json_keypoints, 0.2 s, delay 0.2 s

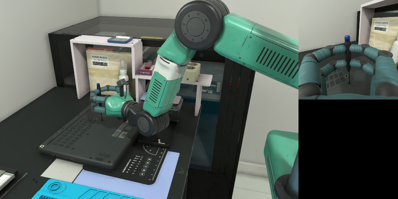R 285 699 906, 47 89 1, 89 -47 0, 5, tips 18 -11 130, 18 10 131, -18 10 130, -18 -11 129. Camera -444 314 1280, 87 24 -44, 27 -96 0
{"arm": {"points": [229.4, 592.8, 905.5, 274.2, 704.8, 906.4, 296.3, 693.2, 906.3], "thumb": [18.3, -11.0, 129.7], "index": [18.4, 9.9, 130.6], "middle": [-18.4, 10.3, 130.1], "ring": [-18.4, -11.1, 129.4]}}

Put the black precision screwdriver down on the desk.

{"arm": {"points": [201.0, 613.3, 904.0, 279.7, 704.4, 904.3, 293.7, 690.1, 904.2], "thumb": [18.5, -1.0, 124.4], "index": [18.4, -10.0, 114.6], "middle": [-17.9, -9.5, 114.9], "ring": [-18.4, 8.1, 117.4]}}
